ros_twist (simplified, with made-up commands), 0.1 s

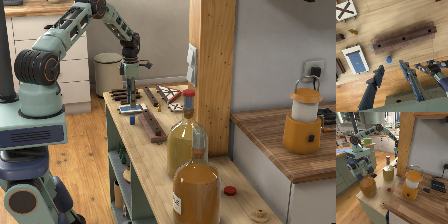R 418 494 117, 0 -1 -100, -1 -100 1, 54. Base. Camera 38 -1557 946, 24 89 -39, 97 -26 0

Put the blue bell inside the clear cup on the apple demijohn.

twist: {linear: {x: -0.007, y: 0.031, z: -0.102}, angular: {x: 0.00, y: 0.00, z: 0.00}}
gripper: {position: 0.054}
cmd_vel: {linear: {x: 0.000, y: 0.000}, angular: {z: 0.00}}
